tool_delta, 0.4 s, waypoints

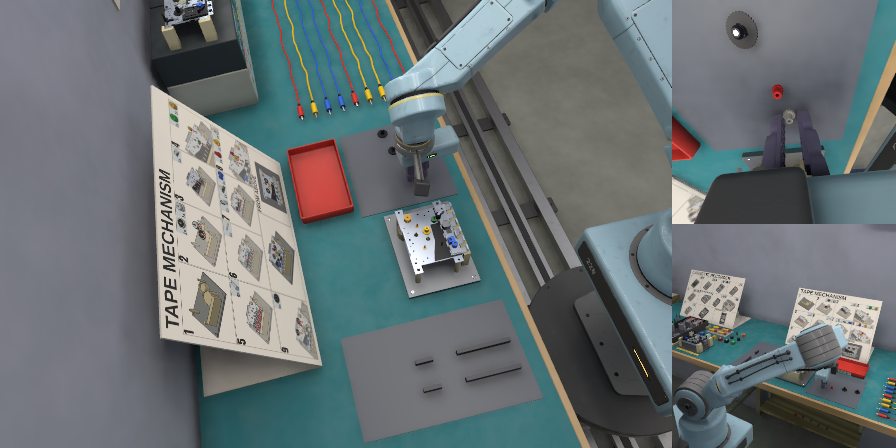R 56 770 562, 0 100 0, 96 0 27, 14. Camera 791, -10 85 51, 99 12 0

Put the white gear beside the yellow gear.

R500502499500500500486
